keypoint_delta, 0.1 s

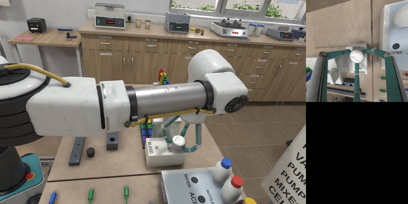R 132 435 427, -3 98 21, -47 17 -87, 48, tips 0 -30 200, 27 15 199, -26 15 200. Base. Camera 526, 6 55 83, 100 -10 0

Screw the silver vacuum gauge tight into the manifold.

R500500501510507465489492534t500515496i482490495m518490495 B500500500
